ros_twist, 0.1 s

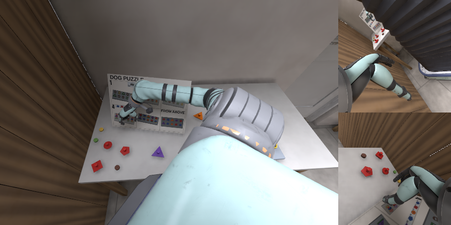R 416 -266 892, 0 0 -100, 56 83 0, 31, tips 13 9 104, 13 69 105, 6 36 62. L 67 330 814, 0 0 -100, -62 79 0, 81, tips 13 10 103, 18 -89 104, 3 -90 105. Base. Head -55 52. Camera 49 -62 1475, 33 -50 -80, -82 -58 3

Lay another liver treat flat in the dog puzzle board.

right_twist: {linear: {x: 0.000, y: 0.000, z: 0.000}, angular: {x: 0.00, y: 0.00, z: 0.00}}
right_gripper: {position: 0.031}
right_thumb: {thumb_x: 0.000, thumb_y: 0.000, thumb_z: 0.000}
right_index: {index_x: 0.000, index_y: 0.000, index_z: 0.000}
right_middle: {middle_x: 0.000, middle_y: 0.000, middle_z: 0.000}
left_twist: {linear: {x: 0.000, y: 0.000, z: 0.000}, angular: {x: 0.00, y: 0.00, z: 0.00}}
left_gripper: {position: 0.081}
left_thumb: {thumb_x: 0.000, thumb_y: 0.000, thumb_z: 0.000}
left_index: {index_x: 0.000, index_y: 0.000, index_z: 0.000}
left_middle: {middle_x: 0.000, middle_y: 0.000, middle_z: 0.000}
cmd_vel: {linear: {x: 0.000, y: 0.000}, angular: {z: 0.00}}
head: {pan: 0.00, tilt: 0.00}
